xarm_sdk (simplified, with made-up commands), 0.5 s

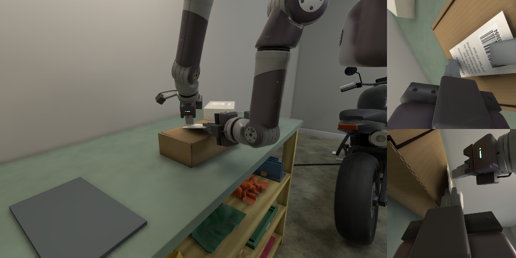R 488 7 98, 95 -27 -17, 16 -6 99, 4. L 584 -3 102, 41 -45 -79, -52 60 -61, 0. Base. Camera 90 497 285, 66 -69 -30, -73 -68 -2
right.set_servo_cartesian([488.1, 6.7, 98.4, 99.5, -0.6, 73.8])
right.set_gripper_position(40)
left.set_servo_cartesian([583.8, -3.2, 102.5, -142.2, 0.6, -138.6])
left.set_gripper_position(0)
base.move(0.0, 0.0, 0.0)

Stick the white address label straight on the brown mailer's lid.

right.set_servo_cartesian([488.2, 7.5, 97.8, 99.6, -0.6, 73.3])
right.set_gripper_position(3)
left.set_servo_cartesian([582.2, -3.5, 89.2, -142.0, 0.5, -138.5])
left.set_gripper_position(3)
base.move(0.1, 0.0, 0.0)
